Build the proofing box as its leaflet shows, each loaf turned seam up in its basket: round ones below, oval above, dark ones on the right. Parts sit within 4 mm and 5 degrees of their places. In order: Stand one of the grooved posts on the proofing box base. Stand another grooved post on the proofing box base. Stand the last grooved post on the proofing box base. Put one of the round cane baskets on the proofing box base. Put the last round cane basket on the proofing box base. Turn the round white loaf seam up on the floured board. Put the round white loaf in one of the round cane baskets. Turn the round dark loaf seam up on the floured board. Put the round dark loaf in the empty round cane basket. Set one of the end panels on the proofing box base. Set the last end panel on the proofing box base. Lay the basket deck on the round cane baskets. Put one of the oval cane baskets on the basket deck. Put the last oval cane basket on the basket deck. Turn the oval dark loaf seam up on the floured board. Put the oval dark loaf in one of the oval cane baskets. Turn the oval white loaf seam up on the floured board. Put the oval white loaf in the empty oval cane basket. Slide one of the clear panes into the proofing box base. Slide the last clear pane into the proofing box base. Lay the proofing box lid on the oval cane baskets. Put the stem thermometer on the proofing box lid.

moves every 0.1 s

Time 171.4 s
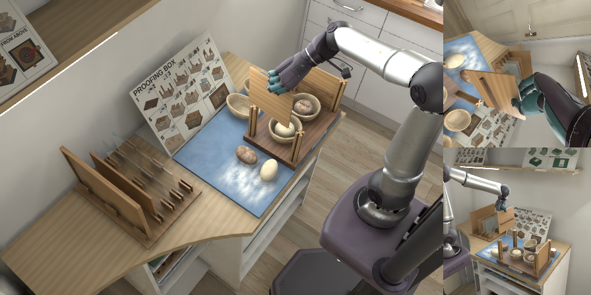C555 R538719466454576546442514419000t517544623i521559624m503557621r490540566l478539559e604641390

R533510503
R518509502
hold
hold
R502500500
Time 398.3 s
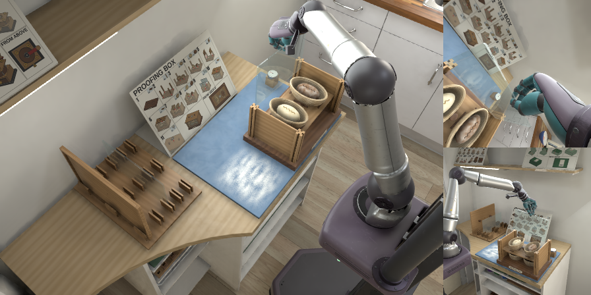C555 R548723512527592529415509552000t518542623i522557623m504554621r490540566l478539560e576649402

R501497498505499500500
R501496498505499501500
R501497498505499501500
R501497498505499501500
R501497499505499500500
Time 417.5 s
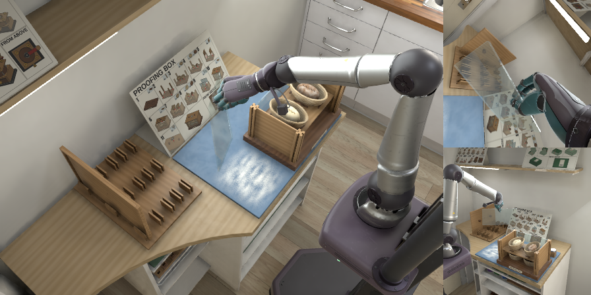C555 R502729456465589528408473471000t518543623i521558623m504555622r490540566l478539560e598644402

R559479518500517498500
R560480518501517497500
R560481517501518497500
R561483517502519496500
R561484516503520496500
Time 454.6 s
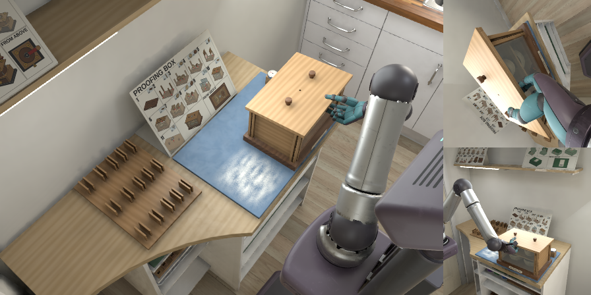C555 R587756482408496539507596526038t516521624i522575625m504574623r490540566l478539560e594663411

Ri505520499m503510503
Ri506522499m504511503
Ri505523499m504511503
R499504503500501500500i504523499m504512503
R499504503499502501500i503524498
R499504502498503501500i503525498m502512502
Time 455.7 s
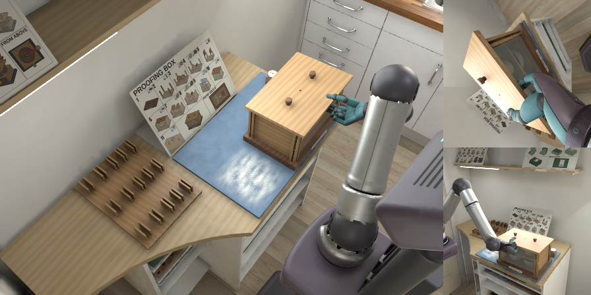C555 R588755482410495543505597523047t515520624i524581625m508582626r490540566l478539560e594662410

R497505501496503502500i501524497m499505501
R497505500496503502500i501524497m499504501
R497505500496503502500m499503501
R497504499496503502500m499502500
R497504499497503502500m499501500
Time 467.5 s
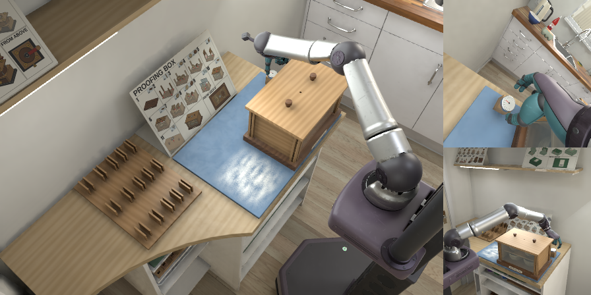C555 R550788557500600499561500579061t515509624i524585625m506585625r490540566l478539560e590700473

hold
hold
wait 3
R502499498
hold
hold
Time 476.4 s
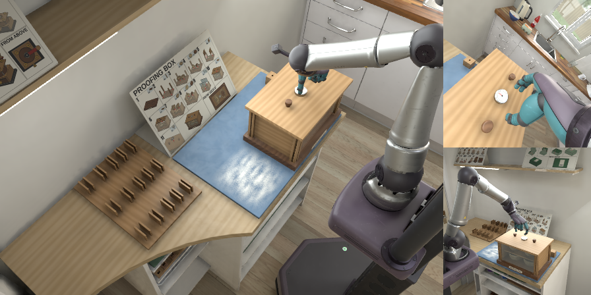C555 R570744490500600500561500579062t515508624i523585626m506585625r490540566l478539559e614646424

R518469448
R517471448
R517473452
R514477459
R512482468
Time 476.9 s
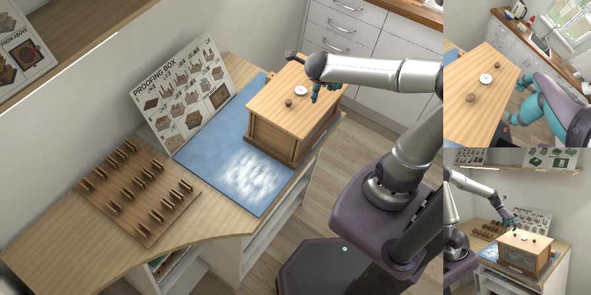C555 R576733471500600500561500579062t515508624i523585626m506585625r490540566l478539559e617641393

R508488479
R505494489
hold
hold
hold
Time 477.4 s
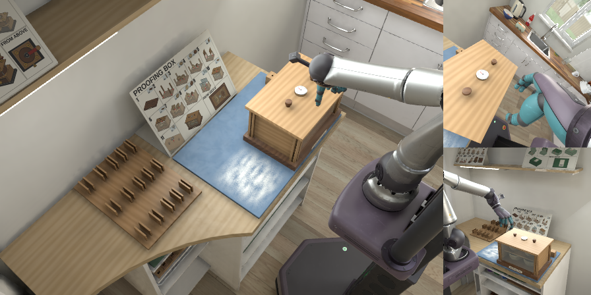C555 R578731467500600500561500579062t515508624i523585626m506585625r490540566l478539559e617642384

hold
hold
R501500501
hold
R502500501
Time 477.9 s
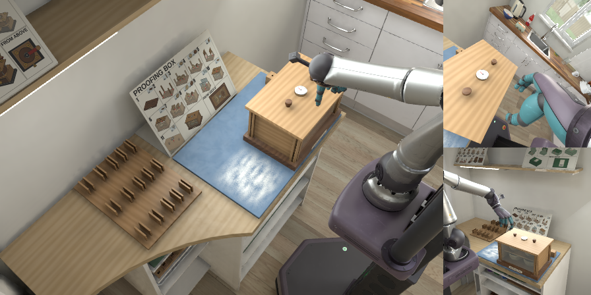C555 R578731467500600500561500579062t515508624i523585626m506585625r490540566l478539559e617642384

hold
hold
hold
hold
hold
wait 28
done
